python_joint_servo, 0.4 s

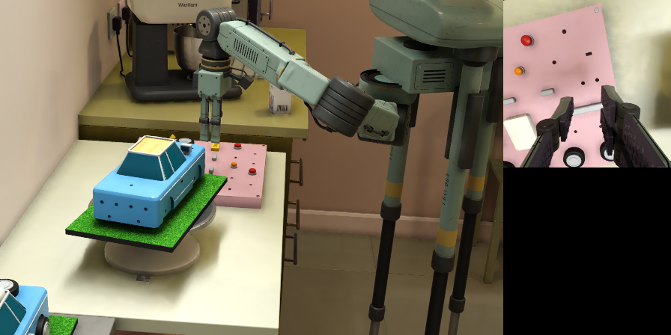R joints -54 109 67 112 -117 -103 -31, 625 -46 1011, 1 0 -100, 55 83 1, 29. Torso joints 612. Base. Camera 1088 1668 1662, -29 -88 -38, -96 29 5
arm.servo_j([-0.949, 1.902, 1.163, 1.960, -2.034, -1.797, -0.547])
arm.gripper.move(0.029)
torso.move(0.612)
base.move(0.000, 0.000, 0.000)

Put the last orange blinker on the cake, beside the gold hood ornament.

arm.servo_j([-0.853, 1.902, 1.213, 2.160, -2.046, -1.662, -0.790])
